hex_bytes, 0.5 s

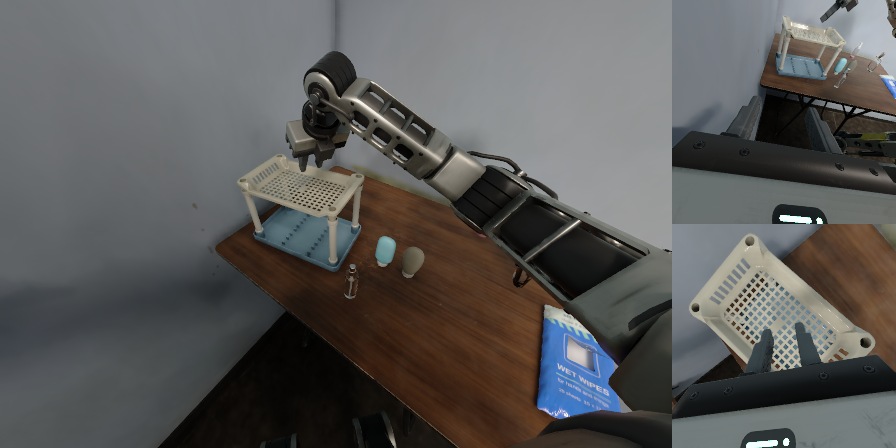R -58 255 471, -24 86 45, 89 0 46, 30. L -492 244 111, 56 38 74, 80 0 -60, 60. Base. Head -11 43. Camera 505, 0 69 73, 100 0 0

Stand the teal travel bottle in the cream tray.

3DEB1862597371051C7CD80080080080080080074B800800800800800
